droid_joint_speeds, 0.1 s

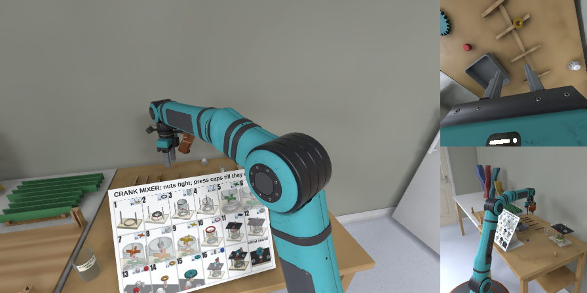R joints -42 18 79 0 83 137, 647 519 938, 0 0 -100, 100 -10 0, 46. Base. Camera -66 252 1393, 88 6 -47, 7 -100 -1

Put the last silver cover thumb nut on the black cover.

[-0.26, 0.21, -0.18, -0.03, 0.00, -0.22, 0.58, 0.000, 0.000, 0.00]
